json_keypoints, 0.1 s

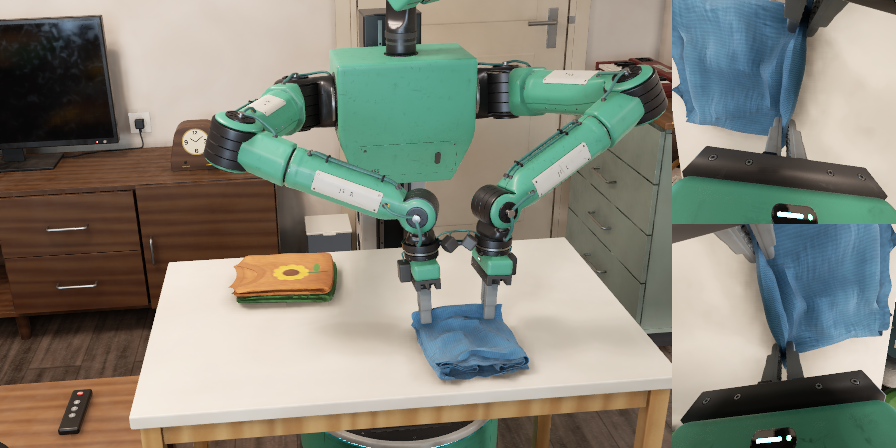R 597 -46 821, 10 5 -99, 100 -1 10, 8. L 593 77 818, 9 -6 -99, -100 -1 -9, 7. Base. Camera 1918 -319 1586, -92 8 -39, 10 99 -3
{"right": {"points": [585.1, -51.9, 940.2, 583.0, -46.0, 819.6, 610.6, -46.2, 822.3]}, "left": {"points": [582.2, 83.4, 937.7, 579.7, 76.5, 817.2, 606.8, 76.8, 819.7]}, "base": [0.0, 0.0, 0.000]}

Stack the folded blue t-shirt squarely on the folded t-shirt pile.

{"right": {"points": [590.2, -52.8, 962.4, 588.7, -46.7, 842.0, 612.8, -46.9, 844.1]}, "left": {"points": [587.2, 82.4, 959.9, 584.8, 75.8, 839.5, 609.7, 76.1, 841.6]}, "base": [-0.1, 0.0, 0.000]}
